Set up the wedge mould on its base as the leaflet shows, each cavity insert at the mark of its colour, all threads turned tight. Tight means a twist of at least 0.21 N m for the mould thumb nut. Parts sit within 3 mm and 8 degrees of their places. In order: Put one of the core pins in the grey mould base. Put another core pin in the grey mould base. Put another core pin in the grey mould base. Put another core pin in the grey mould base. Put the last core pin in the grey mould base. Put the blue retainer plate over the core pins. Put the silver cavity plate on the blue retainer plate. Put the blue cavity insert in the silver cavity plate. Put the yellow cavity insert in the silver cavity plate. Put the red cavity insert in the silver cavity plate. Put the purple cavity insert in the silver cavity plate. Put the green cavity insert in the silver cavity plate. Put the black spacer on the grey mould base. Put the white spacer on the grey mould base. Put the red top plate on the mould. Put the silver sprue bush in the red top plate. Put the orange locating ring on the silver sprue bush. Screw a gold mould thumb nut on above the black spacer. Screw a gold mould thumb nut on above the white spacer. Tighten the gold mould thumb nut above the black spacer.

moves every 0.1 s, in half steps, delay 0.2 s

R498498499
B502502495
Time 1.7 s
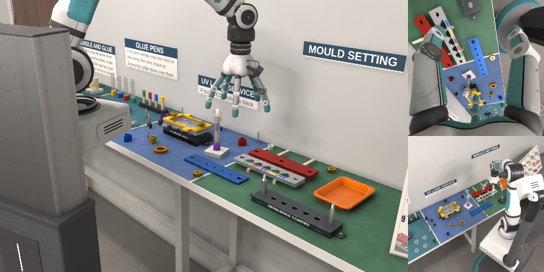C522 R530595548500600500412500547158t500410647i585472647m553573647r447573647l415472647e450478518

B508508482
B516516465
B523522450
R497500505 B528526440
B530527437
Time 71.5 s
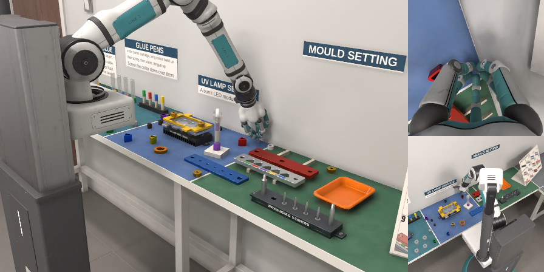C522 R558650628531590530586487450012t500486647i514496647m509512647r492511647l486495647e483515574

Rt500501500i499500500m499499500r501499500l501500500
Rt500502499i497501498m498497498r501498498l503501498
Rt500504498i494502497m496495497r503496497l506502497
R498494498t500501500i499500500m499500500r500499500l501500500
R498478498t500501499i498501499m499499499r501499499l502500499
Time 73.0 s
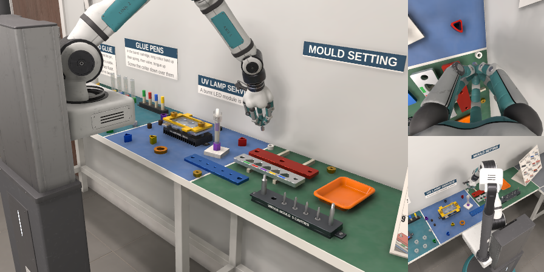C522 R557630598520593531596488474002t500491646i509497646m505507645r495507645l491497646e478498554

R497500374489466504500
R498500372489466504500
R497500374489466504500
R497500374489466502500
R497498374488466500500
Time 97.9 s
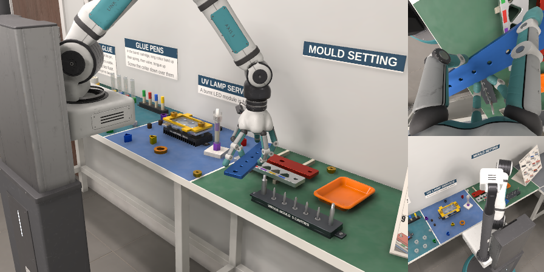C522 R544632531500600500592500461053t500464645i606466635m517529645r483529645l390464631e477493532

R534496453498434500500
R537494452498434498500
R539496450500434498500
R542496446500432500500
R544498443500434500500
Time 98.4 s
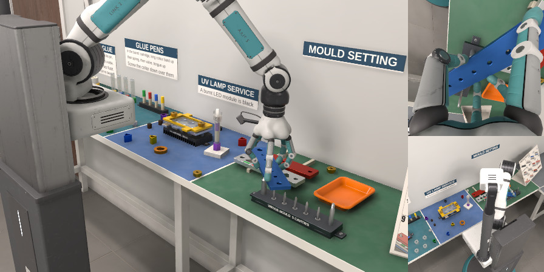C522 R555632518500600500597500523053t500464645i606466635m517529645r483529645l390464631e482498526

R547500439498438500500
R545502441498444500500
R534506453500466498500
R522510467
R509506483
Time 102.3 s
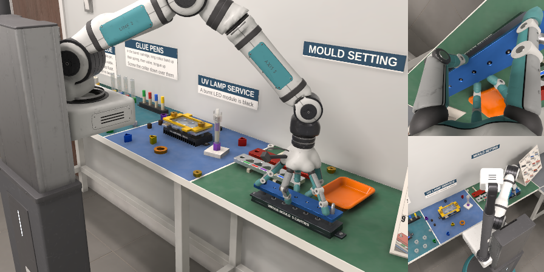C522 R568647501497600498572504570053t500464645i606466635m517529645r483529645l390464631e495517518

R496508499
R496508499
R496506499
R496506499
R496508499
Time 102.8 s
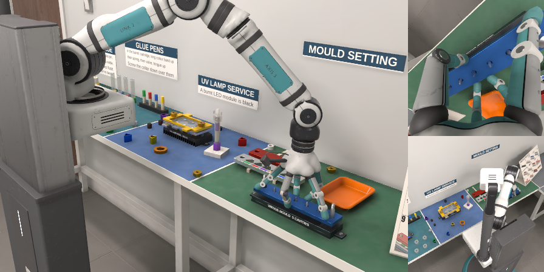C522 R568650501497600498572504570053t500464645i606466635m517529645r483529645l390464631e496519517

R496508499
R496504499
hold
hold
hold
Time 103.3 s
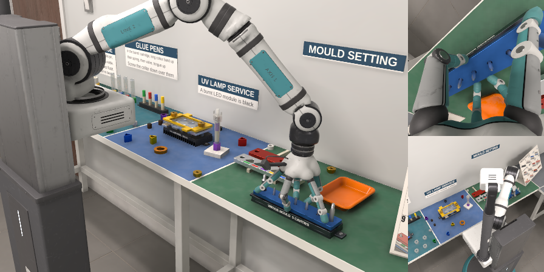C522 R569652501497600498572504570053t500464645i606466635m517529645r483529645l390464631e497520517

R496498499t500517494i502499498m495488496r505488496l502501502
Rt500499500i501500500m500499500r500499500l500501500
Rm501500500r499500500l499500500
Ri501500499m501500500r499500500l499499499
Rt500500499m501500500r499500500
Rm501500500r499500500
Rt500495500m504503500r496503500
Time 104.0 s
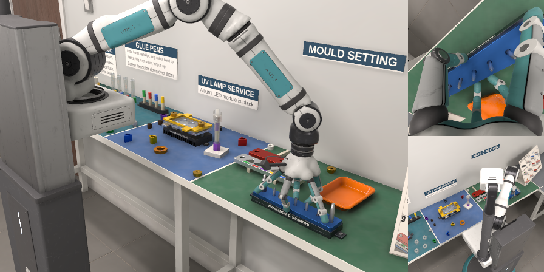C522 R568652501497600498572504570058t500461645i606466635m518531645r482531645l390464631e497520517

Rt500493501i504499497m508506500r493506500l499500499
Ri505498496m509506500r491506500l498500499
Rt500498501i505498496m506503501r494504501l498500499
R498488502i503499497m502501501r498501501l499500499
R498472502
R497454508
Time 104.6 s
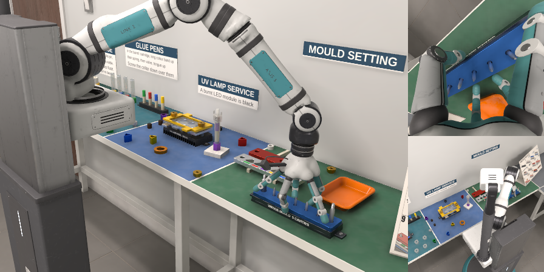C522 R568652501497600498572504570075t500455646i611464631m527537646r473537646l387463629e496520517

R495440519
R490440547
R484450582l499500500
R481466608502500498500
R480480618
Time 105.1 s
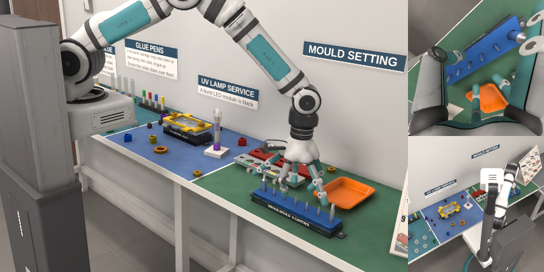C522 R567639509497600498572504570074t500455646i612464630m526537647r474537646l388464629e491509523

R477492622502500498500
R477498624
R475504620502502498500
R478508616
R482518594502500498500
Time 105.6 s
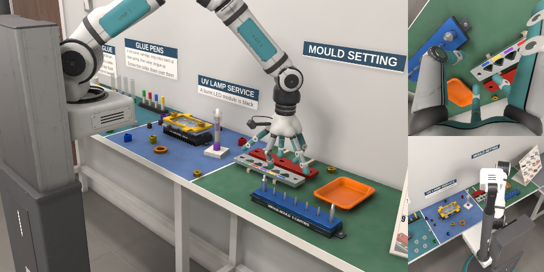C522 R562636539499600498572502569074t500455646i612464629m526537647r474537646l387464629e488504536

R488530559
R494528525
R497514508
R498502502
hold
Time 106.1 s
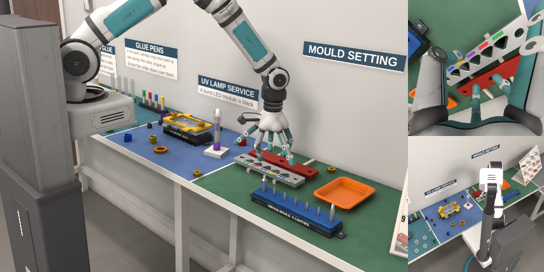C522 R558642560500600499572501569074t500455646i612464629m526537647r474537646l387464629e489507547

hold
hold
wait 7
R498516500m500499500r500499500
R498536498t500504499i499500501m498496499r502497499l501500501
R498544498500500498500t500501500i500500499m500499500r500499500l500499500
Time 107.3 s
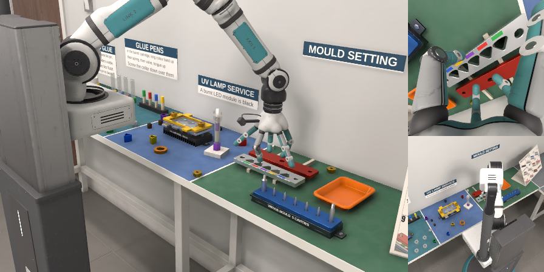C522 R558644560500600500572501569074t500455646i612464629m526537647r474537646l387464629e489508547

R498540498t500503500i499500500m498498500r501498500l501500500
R498528500t500499501i501500499m500501501r500500501l500500499
R500516500l499500499
R498506500l498500498
R498500500
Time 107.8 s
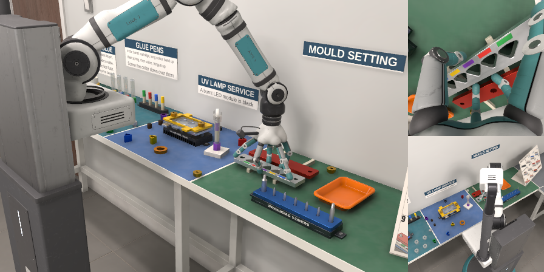C522 R558653560500600500572500569070t500457647i612464629m525535647r475535647l390464632e493513547

Rl496499496
Rl498499498
Rt500502500m499498500r501498500l496499496
Rt500506500m497495500r503495500
hold
Rt500506500m497495500r503495500
Rt500501500m496495500r501499500
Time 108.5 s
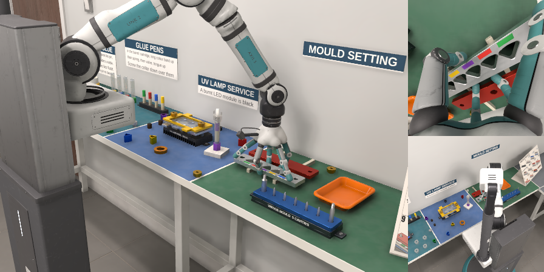C522 R558654560500600500572500569064t500460647i613464629m524533647r476533647l391465632e493514547

Rt500506498i499500501m497495498r504495498
Rt500519492i496501504m490486494r510486494l499499499
Rt500530485i494502505m485478488r516477488l502500502
Rt500533482i494502505m484475486r516475486l505501504
Rt500533482i494502505m487475487r513475487l506502505
Rt500533482i494502505m490475488r510475488l506502505
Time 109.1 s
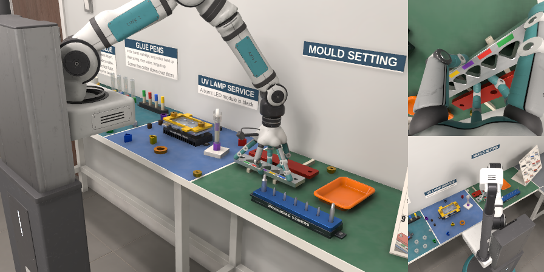C522 R558654560500600500572500569053t500464646i608465634m517530646r483530645l393465634e493514547

Ri494502505m491474488r508474488l505502504
Ri494502505m492474488l505502504
hold
Ri494502505m493473488r507473488
Ri504499497l495499496
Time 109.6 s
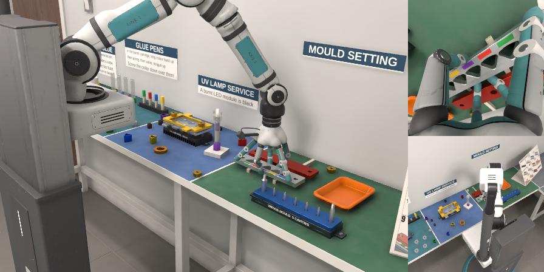C522 R559654560500600500572500569053t500464646i605465636m517529646r483530645l396466637e493514547

Ri507498494l492498493
Ri508498493l490497491
Ri508498493l492497492
Ri502500498l498499498
Ri498501501l502500501
Rl502501502
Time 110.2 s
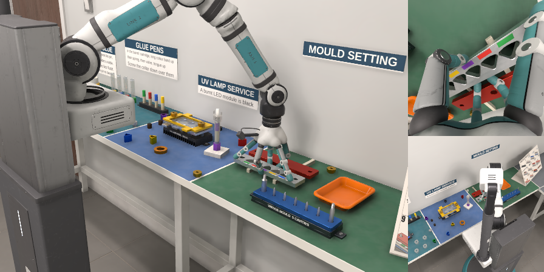C522 R558654560500600500572500569053t500464646i613463629m517529646r483529645l387463629e493514547

hold
hold
hold
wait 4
R498480498
R498462498
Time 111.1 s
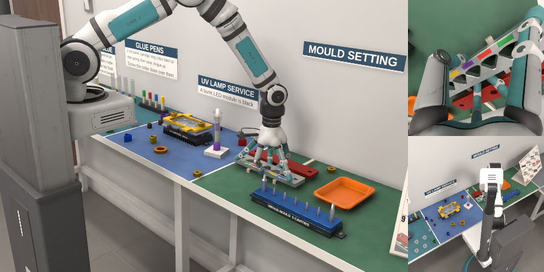C522 R559654560500600500572500569053t500464646i607465634m517529646r483529645l391464633e493514547

R500444500
R499434496
R501430480
R503436458
R510448433
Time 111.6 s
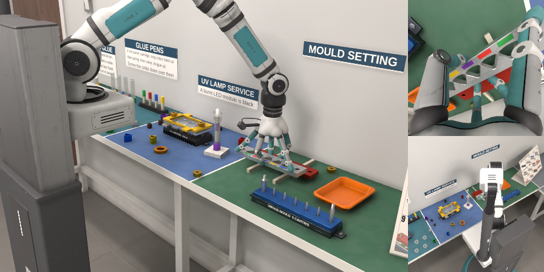C522 R559642559501600500572500569053t500464646i607465635m517529646r483529645l391464633e487505545

R513464415
R514478407
R514488405
R517494403500502500500
R514496405
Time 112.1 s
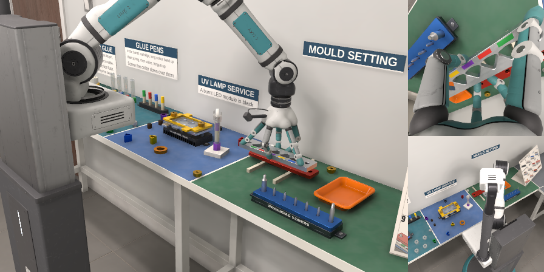C522 R562632541500600500572500569053t500464646i607465635m517529646r483529645l391464633e485502537

R514496405500500500500
R514496405
R511500413
R509502422
R508506443
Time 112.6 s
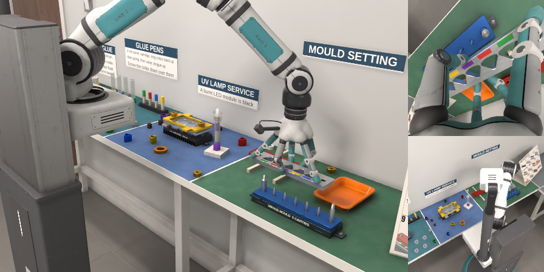C522 R567632514500600501573499569053t500464646i607465635m517529646r483529645l391464633e488505524

R504510462
R501506484
R499498496
hold
hold
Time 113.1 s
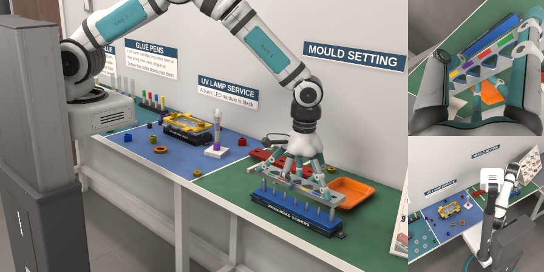C522 R569635501500600501573500569053t500464646i607465635m517529646r483529645l391464633e490510517

hold
hold
R496496501
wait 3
R498498500
R498502500
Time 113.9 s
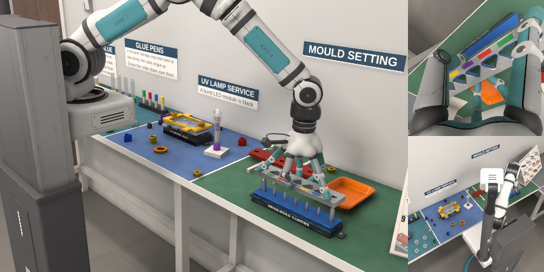C522 R569635501500600501573500569053t500464646i607465635m517529646r483529645l391464633e490509517

R496506499
R496506499498500498500
R496506499
R498504502
R498506502
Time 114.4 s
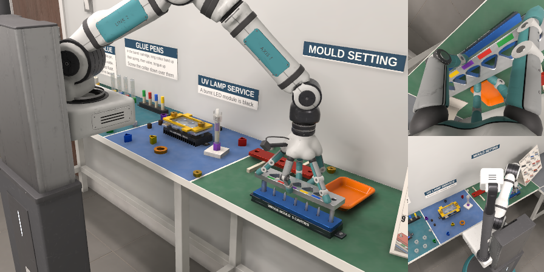C522 R569638500501600500573499569053t500464646i607465635m517529646r483529645l391464633e491510517

R498506500
R498506500
R498504500
R496504501
R496506499
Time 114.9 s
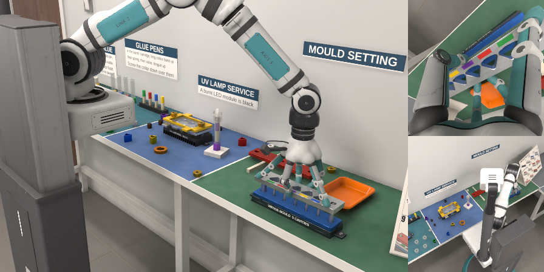C522 R569641501501600500573499569053t500464646i607465635m517529646r483529645l391464633e492512517

R498506500
R498506500
R496506499
R496504499
R498504500
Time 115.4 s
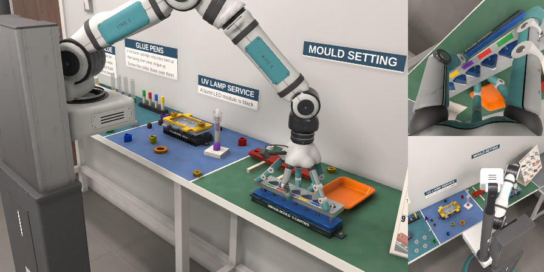C522 R569643501501600500573499569053t500464646i607465635m517529646r483529645l391464633e493514517

R498506500
R498506500
R496506499
R496506499500500500500
R498506500
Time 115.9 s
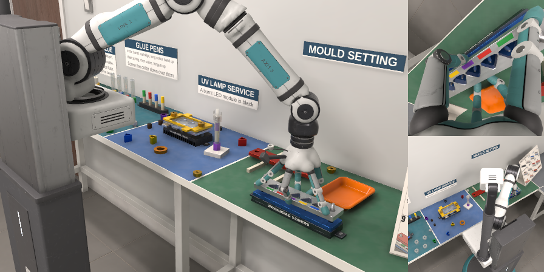C522 R569646501501600500573499569053t500464646i607465635m517529646r483529645l391464633e494515517

R498506500
R496506499
R496506499
R496506499
R498504500
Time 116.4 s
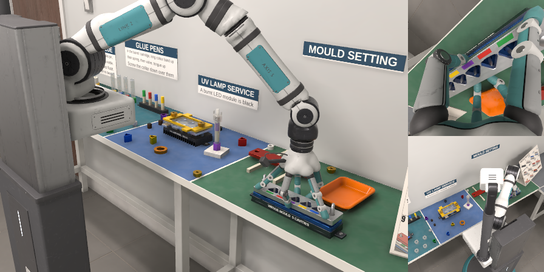C522 R569649501501600500572499569053t500464646i607465635m517529646r483529645l391464633e495517517

hold
Ri506498494
hold
Ri506497494
R496500499t500518493i502499498m495487495r505487495l499500500
Rt500501500i499501501m500499500r500499500
Rt500499500m501500500r499500500
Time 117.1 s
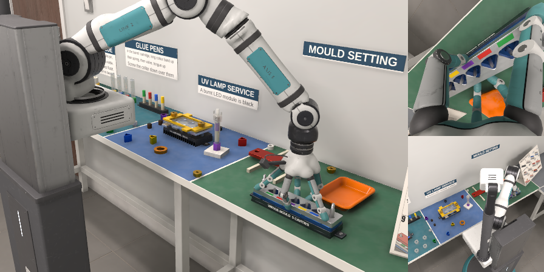C522 R569650501501600500572500569053t500464646i609464633m517529646r484529645l391464633e495518516

Rm501500500r499500500l500500501
Rt500500499m501500500r499500500l502500502
Rt500499500l501500501
Rt500495500i501500499m503503500r496503500l500499500
Rt500492500i504499496m508506500r492506500l497499498
